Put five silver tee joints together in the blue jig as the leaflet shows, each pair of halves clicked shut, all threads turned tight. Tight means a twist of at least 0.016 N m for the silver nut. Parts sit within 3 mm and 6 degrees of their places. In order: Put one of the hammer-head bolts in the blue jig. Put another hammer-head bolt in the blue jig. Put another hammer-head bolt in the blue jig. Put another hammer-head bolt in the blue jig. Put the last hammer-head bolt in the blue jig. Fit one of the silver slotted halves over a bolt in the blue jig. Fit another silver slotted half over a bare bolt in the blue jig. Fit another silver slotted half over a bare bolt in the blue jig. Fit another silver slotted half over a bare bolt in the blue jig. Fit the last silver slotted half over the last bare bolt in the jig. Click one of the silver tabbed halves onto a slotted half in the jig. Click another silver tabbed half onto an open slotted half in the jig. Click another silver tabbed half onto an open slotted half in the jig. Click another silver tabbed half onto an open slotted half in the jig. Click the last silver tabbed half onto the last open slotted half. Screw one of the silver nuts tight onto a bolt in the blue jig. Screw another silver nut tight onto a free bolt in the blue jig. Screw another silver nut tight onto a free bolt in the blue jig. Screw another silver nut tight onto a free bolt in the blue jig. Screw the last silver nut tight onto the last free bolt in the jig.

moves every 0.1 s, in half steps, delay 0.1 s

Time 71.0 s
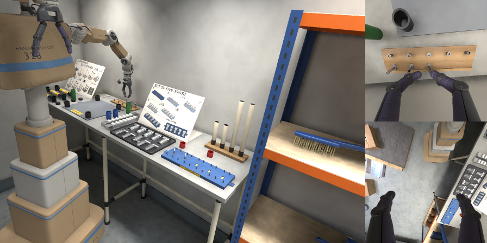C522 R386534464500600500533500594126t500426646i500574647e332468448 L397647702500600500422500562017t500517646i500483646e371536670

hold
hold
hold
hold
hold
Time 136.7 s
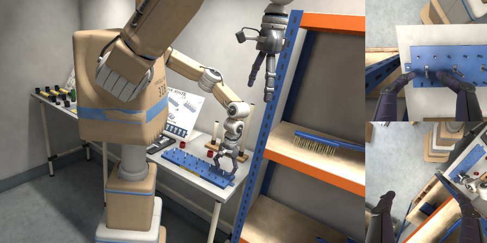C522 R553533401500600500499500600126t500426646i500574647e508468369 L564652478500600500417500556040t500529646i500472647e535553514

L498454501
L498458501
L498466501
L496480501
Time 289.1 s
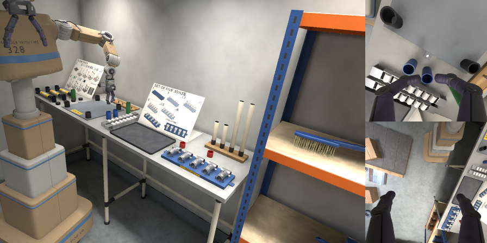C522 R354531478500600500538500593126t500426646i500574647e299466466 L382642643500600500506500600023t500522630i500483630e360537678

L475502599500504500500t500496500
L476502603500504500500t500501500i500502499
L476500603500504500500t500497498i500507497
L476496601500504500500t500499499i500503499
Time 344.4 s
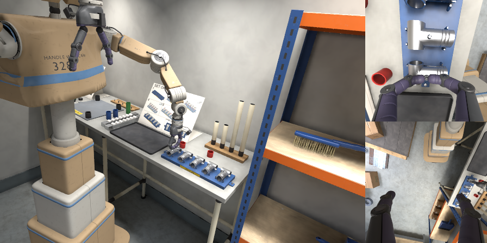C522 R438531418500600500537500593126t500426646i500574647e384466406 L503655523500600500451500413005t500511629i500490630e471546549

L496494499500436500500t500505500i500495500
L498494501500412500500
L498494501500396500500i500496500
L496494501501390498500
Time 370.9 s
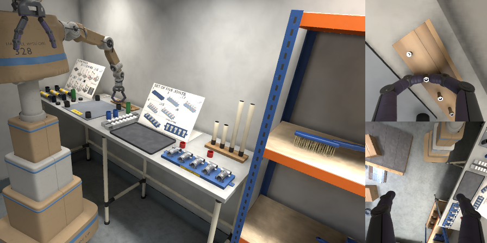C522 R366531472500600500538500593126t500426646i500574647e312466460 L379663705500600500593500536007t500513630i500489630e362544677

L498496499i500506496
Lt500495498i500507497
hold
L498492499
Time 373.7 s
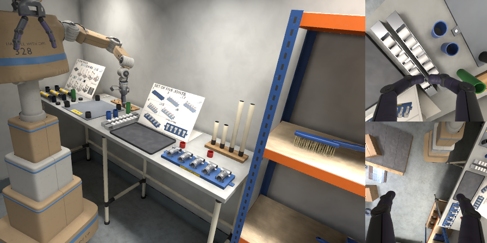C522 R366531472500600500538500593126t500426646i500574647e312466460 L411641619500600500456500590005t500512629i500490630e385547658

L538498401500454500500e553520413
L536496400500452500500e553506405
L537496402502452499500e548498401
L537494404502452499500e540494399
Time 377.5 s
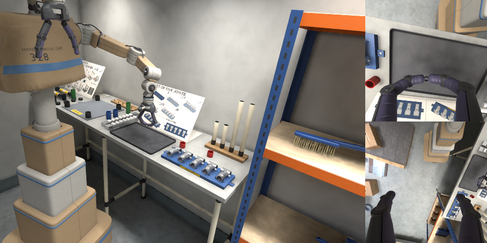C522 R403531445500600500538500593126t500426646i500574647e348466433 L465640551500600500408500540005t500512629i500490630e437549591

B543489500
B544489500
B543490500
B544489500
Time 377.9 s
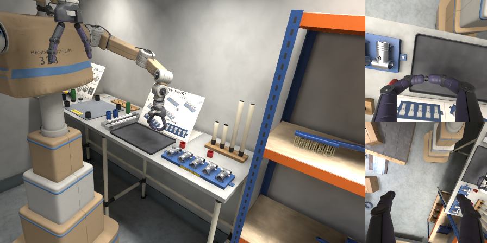C522 R418531434500600500538500593126t500426646i500574647e364466422 L480640540500600500408500540005t500512629i500490630e452549580

B542489500
B540490500
B539491500
B536491500
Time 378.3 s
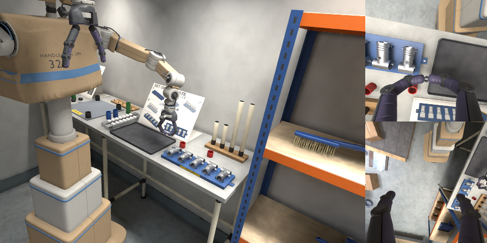C522 R433531423500600500538500593126t500426646i500574647e379466411 L495640529500600500408500540005t500512629i500490630e467549569

B534491500
B533492500
B530493500
B527494500
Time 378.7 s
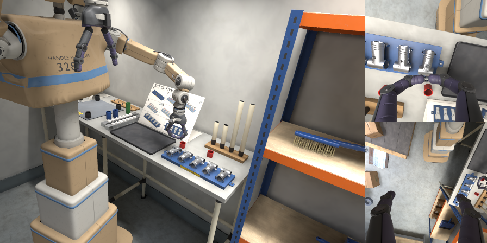C522 R445531415500600500538500593126t500426646i500574647e390466402 L507640520500600500408500540005t500512629i500490630e479549561

B523494500
L495496503 B520495500
B516496501
B512497500
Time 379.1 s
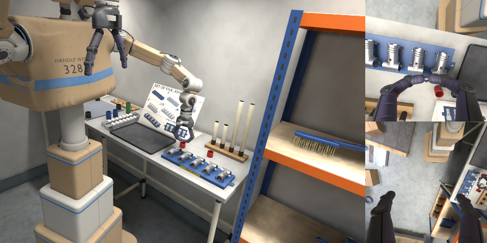C522 R452531409500600500538500593126t500426646i500574647e397466397 L514640515500600500408500540005t500512629i500490630e486549556

B509498500
B505499500
hold
hold
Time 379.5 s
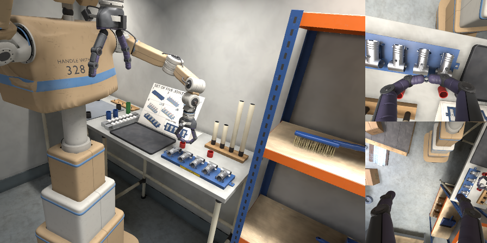C522 R454531408500600500538500593126t500426646i500574647e400466395 L516640514500600500408500540005t500512629i500490630e488549554

hold
hold
Li500508496
hold
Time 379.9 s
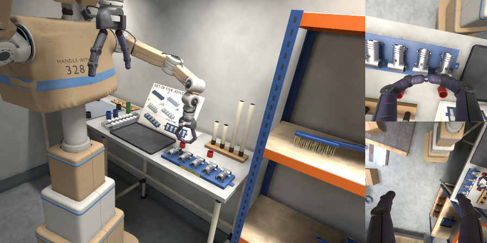C522 R454531408500600500538500593126t500426646i500574647e400466396 L516640514500600500408500540005t500512629i500490630e488549554

hold
hold
L502502494
L507510490
L508522488
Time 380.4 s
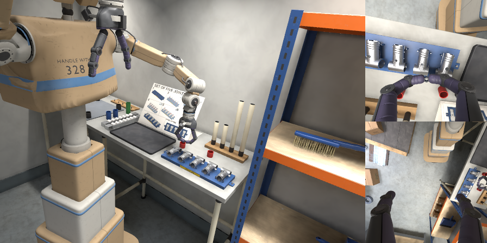C522 R454531408500600500538500593126t500426646i500574647e400466396 L517641513500600500408500540005t500512629i500490630e488550551

L505532489
L502532494
L498526499
L496516501
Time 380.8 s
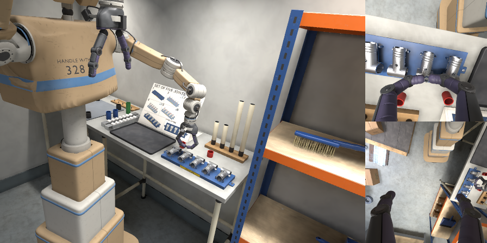C522 R454531408500600500538500593126t500426646i500574647e400466396 L518648511499600500408500540005t500512629i500490630e487553546

L496508501
hold
hold
L498498499
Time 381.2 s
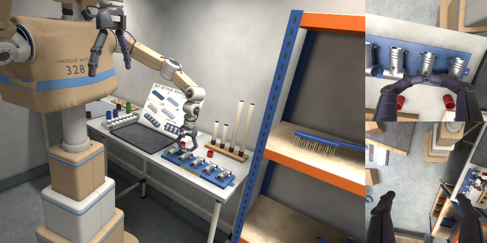C522 R454531408500600500538500593126t500426646i500574647e400466396 L518650511500600500408500540005t500512629i500490630e487554546

hold
hold
L496496501
L496500501
L498504501
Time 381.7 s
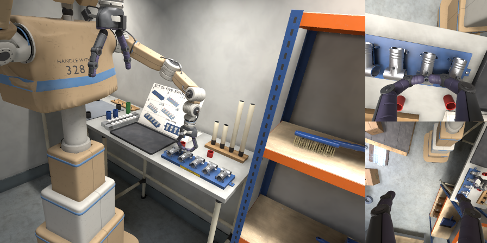C522 R454531408500600500538500593126t500426646i500574647e400466396 L518650511500600500408500540005t500512629i500490630e486554546

L498506499
L498506499
L496508501
L496508501
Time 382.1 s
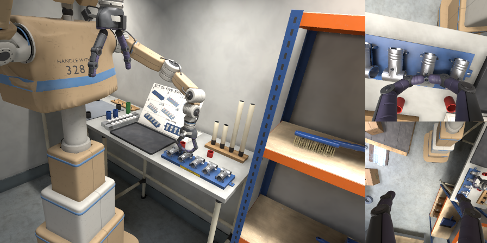C522 R454531408500600500538500593126t500426646i500574647e400466396 L519652511500600500408500540005t500512629i500490630e486555544

L496504501
L496502501
L496502501
L496502501
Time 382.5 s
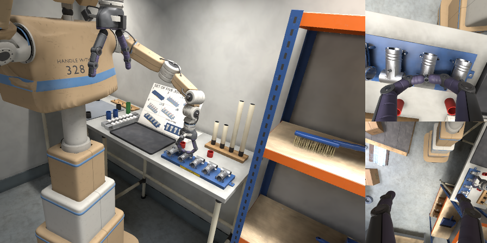C522 R454531408500600500538500593126t500426646i500574647e400466396 L519654511500600500408500540005t500512629i500490630e485556543

L496502501
L496500501
hold
hold
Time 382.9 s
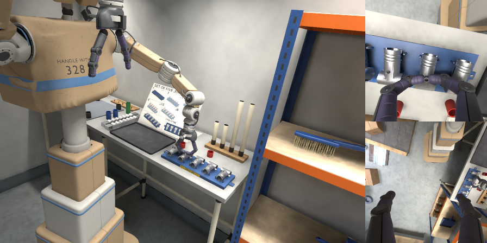C522 R454531408500600500538500593126t500426646i500574647e400466396 L519655511500600500408500540005t500512629i500490630e485557543

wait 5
L496496501500516500500
L496496501500536500500
L496496501500556500500
L498496501500574500500
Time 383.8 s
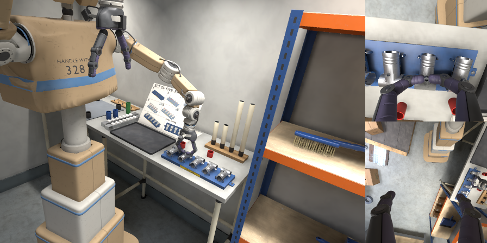C522 R454531408500600500538500593126t500426646i500574647e400466396 L518655511500600500417500556005t500512629i500490630e486556543

L498496501500586500500
L496496501500598500500
L496496501500602500500
L498496501500602500500
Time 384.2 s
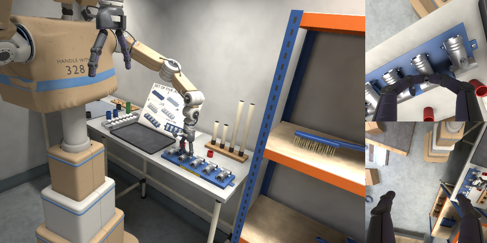C522 R454531408500600500538500593126t500426646i500574647e400466396 L518655511500600500470500595005t500512629i500490630e487553542

L498496501498600499500
L498496499498600499500e506480487
L496496501500604500500
L496496501500602500500
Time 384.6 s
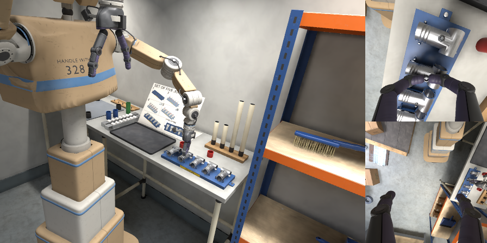C522 R454531408500600500538500593126t500426646i500574647e400466396 L518655511500600500543500590005t500512629i500490630e488549540

L498496501500604500500
L498496499500604500500e499498489
L498496499500604500500
L496498501500600500500e497504495
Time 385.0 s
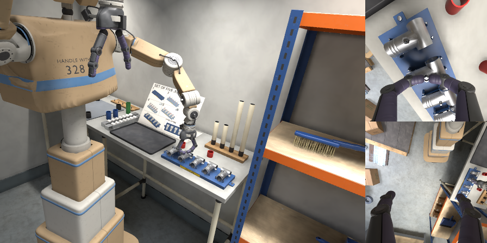C522 R454531408500600500538500593126t500426646i500574647e400466396 L518655511500600500594500534005t500512629i500490630e488547539

L496496501500600500500
L496496501500600500500e499504496
L498496499500602500500e497508497
L498498501500602500500
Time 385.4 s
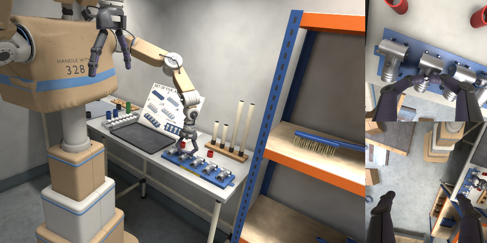C522 R454531408500600500538500593126t500426646i500574647e400466396 L518655511500600500591500459005t500512630i500490630e488547540

L498498501500602500500e495502495
L496496499500602500500e497506497
L496496501500602500500
L496496499500604500500e497504495
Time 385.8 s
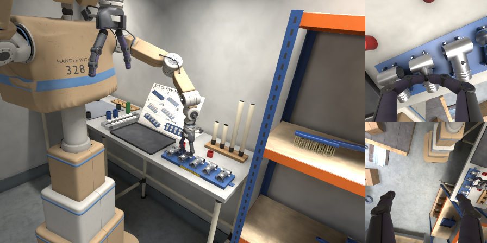C522 R454531408500600500538500593126t500426646i500574647e400466396 L518655512500600500539500408005t500512629i500490630e489546539

L496496499500604500500e497508497
L496498501500604500500
L498498501500604500500e498500493
L496496501499596502500
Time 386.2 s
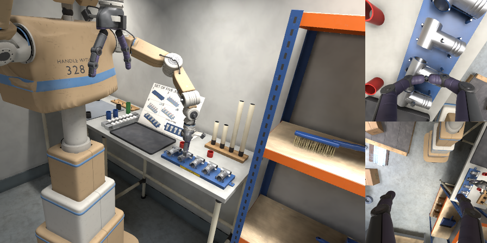C522 R454531408500600500538500593126t500426646i500574647e400466396 L518655511501600500462501407005t500512629i500490630e488547539

L496496501499558502500
L498496499500522500500
hold
hold
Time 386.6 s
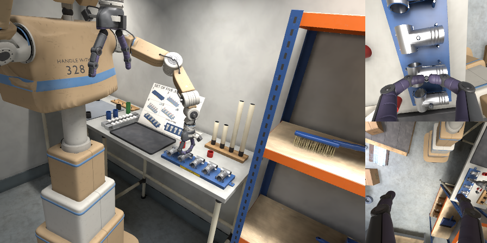C522 R454531408500600500538500593126t500426646i500574647e400466396 L518655511500600500432500427005t500512630i500490630e489546538

L496496501500496500500t500497499i500506497
L495494503500486500500t500499500i500502499
L495492503500462500500t500501500i500499500
L496492501501436498500t500503500i500497500
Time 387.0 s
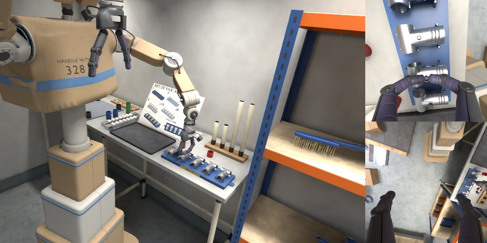C522 R454531408500600500538500593126t500426646i500574647e400466396 L518655512500600500438500421006t500512630i500490630e489546540

L496494499501412498500t500505500i500496500
L496494499500396500500
L496494501500390500500t500502499
L498494501500386500500i500498500
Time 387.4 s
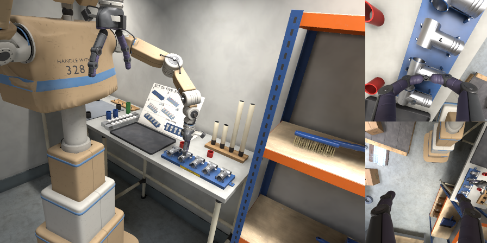C522 R454531408500600500538500593126t500426646i500574647e400466396 L518654511500600500501500400015t500517630i500486631e488549542

L496496501500388500500
L496498501500390500500t500500501
L496498501500390500500t500500501i500499500
L496496501502388501500
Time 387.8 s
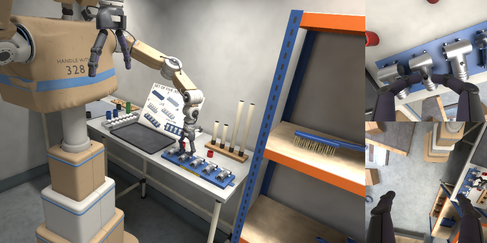C522 R454531408500600500538500593126t500426646i500574647e400466396 L518654511500600499575500434016t500517630i500484631e487553544

L496496501502390501500
L496496501500388500500
L496498501500388500500
L496498501500388500500
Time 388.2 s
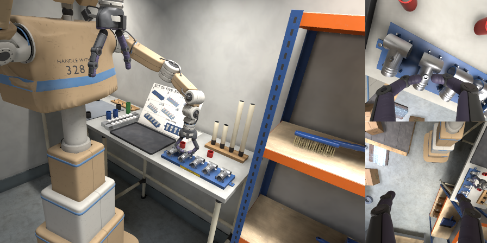C522 R454531408500600500538500593126t500426646i500574647e400466396 L518654512500600500599500511017t500517630i500484631e485557545

L496496499500388500500
L496496501500390500500
L494496500502390501500
L496496499502388501500
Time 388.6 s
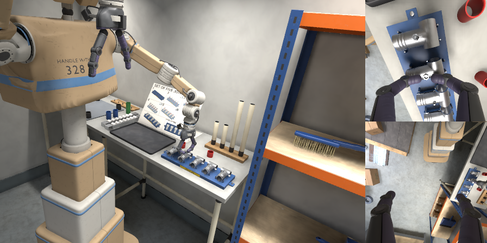C522 R454531408500600500538500593126t500426646i500574647e400466396 L518654512500600500558500581017t500517630i500484631e483560545

L496498499500388500500
L496496499501388498500
L496496501500388500500
L496496501500388500500
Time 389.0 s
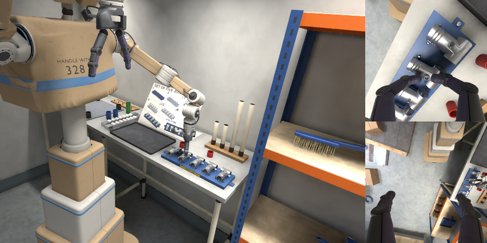C522 R454531408500600500538500593126t500426646i500574647e400466396 L518654511500600500478500598017t500517630i500484631e482563545

L496498501500390500500
L496500501500388500500
L496500499500388500500
L496500499501398498500
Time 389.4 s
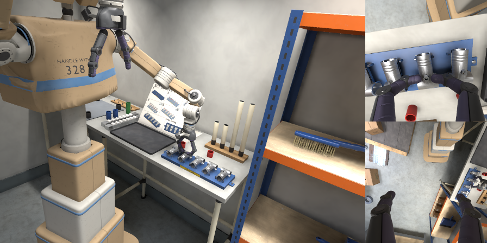C522 R454531408500600500538500593126t500426646i500574647e400466396 L518654512500600500413500549017t500517630i500484631e480566545

L496498499501436498500
L496498501500476500500
L498496501
hold
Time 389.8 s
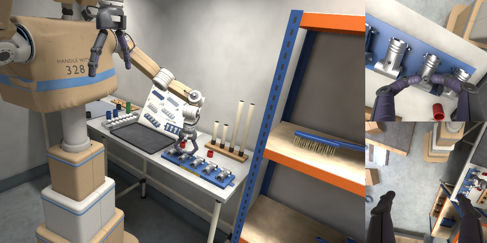C522 R454531408500600500538500593126t500426646i500574647e400466396 L518655512500600500401500512017t500517630i500484630e479568545

Lt500495500i500505500
L496496501501504498500
L496496501501514498500t500495500i500505500
L496496501500538500500t500496500i500505500
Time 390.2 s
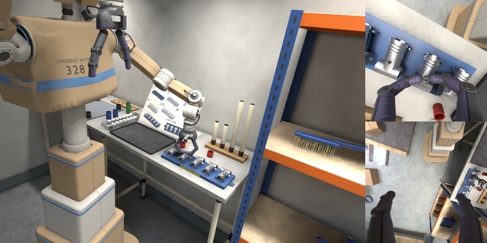C522 R454531408500600500538500593126t500426646i500574647e400466396 L518655512501600500401501515009t500513630i500487631e479568545

L498496499500564500500t500501499i500501499
L498496499500588500500t500500498i500504497
L496496501500604500500t500498497i500506496
L496494501500608500500t500497498i500505497
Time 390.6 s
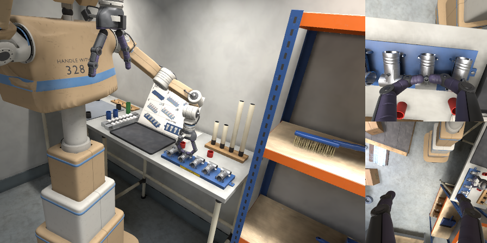C522 R454531408500600500538500593126t500426646i500574647e400466396 L518655511501600500422500563008t500513629i500489630e480565545

L496496501500610500500t500496499i500505498
L496494501500610500500
L496494501500610500500
L498496501500610500500
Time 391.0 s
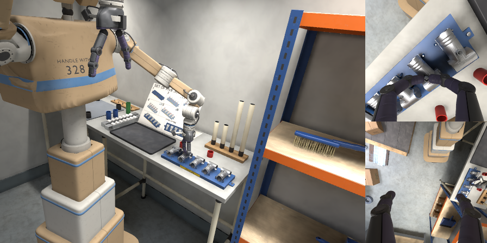C522 R454531408500600500538500593126t500426646i500574647e400466396 L518655512501600500494500600006t500512630i500490630e482563545

L498496501500612500500i500506497
L496494501500614500500
L496496501500614500500
L496496499500612500500
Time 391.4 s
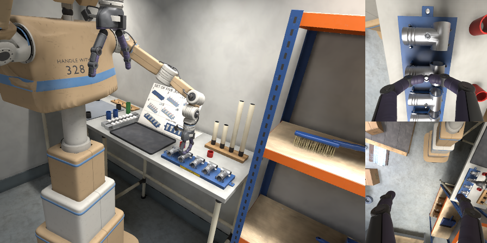C522 R454531408500600500538500593126t500426646i500574647e400466396 L518655512500600500571500571006t500512630i500490630e484560544

L496496499500610500500
L496496499500610500500
L496496501500612500500
L496496501500610500500e509478490
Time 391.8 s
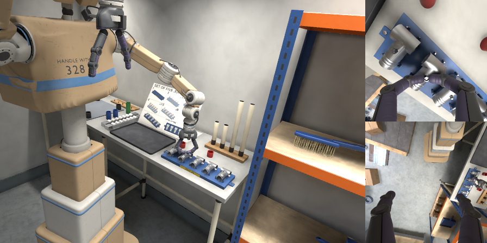C522 R454531408500600500538500593126t500426646i500574647e400466396 L518655512500600500600500496006t500512630i500490630e485557544

L498496501500612500500
L498496499500610500500
L496494499500610500500
L496496501500612500500
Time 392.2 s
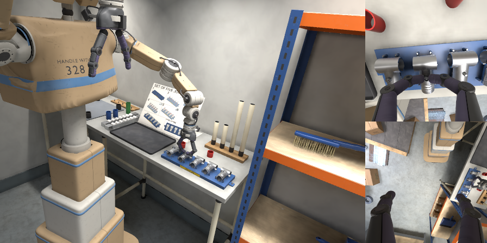C522 R454531408500600500538500593126t500426646i500574647e400466396 L518655511500600500563500423006t500512630i500490630e487552542

L498496501498610499500
L498496501498612499500
L496496501500612500500
L496496499500610500500
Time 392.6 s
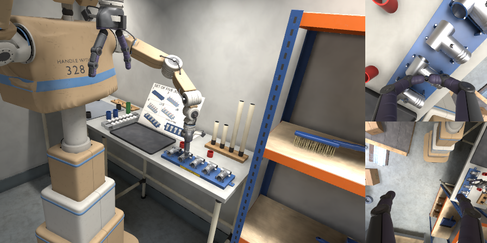C522 R454531408500600500538500593126t500426646i500574647e400466396 L518655512500600500486500401006t500512630i500490630e488548541

L498496499500604500500
L498496501500564500500
hold
hold
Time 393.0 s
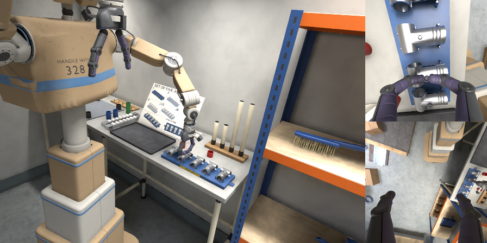C522 R454531408500600500538500593126t500426646i500574647e400466396 L518655512500600500432500427006t500512630i500490630e489546539

L496496501501500498500
hold
hold
L498496501500494500500i500504498
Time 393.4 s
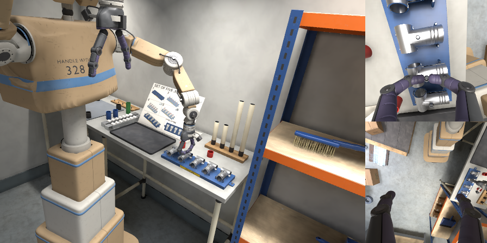C522 R454531408500600500538500593126t500426646i500574647e400466396 L518655512500600500432500427006t500512630i500490630e489545539

L498496499500486500500t500499499i500501499
L496494499500462500500t500501500i500499500
L496492501500436500500t500504500i500497500
L496492501500414500500t500505500i500496499
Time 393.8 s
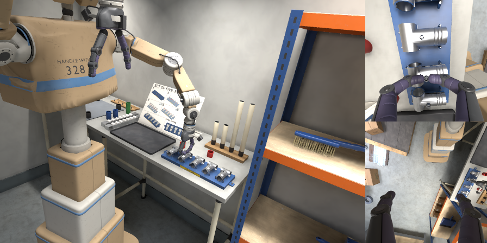C522 R454531408500600500538500593126t500426646i500574647e400466396 L518655511500600500448500414008t500513630i500488631e489547540

L498494501500398500500i500497500
L496496501500390500500t500501500i500497500
L496496501500390500500
L496496501500390500500
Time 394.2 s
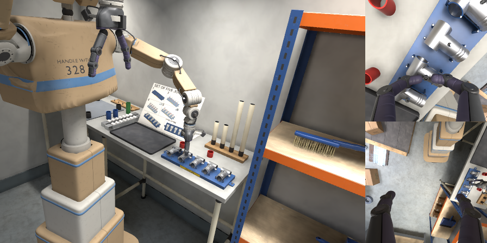C522 R454531408500600500538500593126t500426646i500574647e400466396 L518654511500600500523500403016t500517630i500485630e488550543

L496496501500390500500
L496498501502390501500
L496498501502388501500t500501500
L496496499500388500500
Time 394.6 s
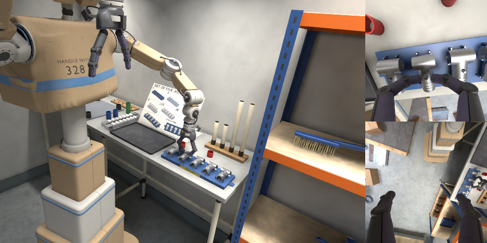C522 R454531408500600500538500593126t500426646i500574647e400466396 L518654512500600500587500451016t500517630i500484630e486555543

L496496501500390500500
L496496501502390501500
L496498501502390501500
L496496499500388500500
